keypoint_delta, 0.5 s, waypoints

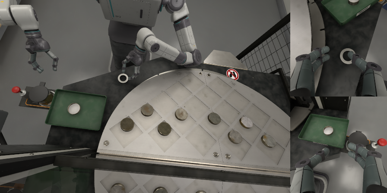R -422 696 362, 10 77 -63, -99 0 -15, 47, tips 0 -33 145, 12 32 146, -12 32 146. L -22 774 393, -38 78 -49, -69 11 71, 46, tips 0 32 146, 12 -31 146, -12 -31 147. Camera 880, 10 94 31, 99 -11 0

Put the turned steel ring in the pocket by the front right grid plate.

R500500500504501501495501499m500500500 L486531508488504523505502494t500510500i500490500m500490500
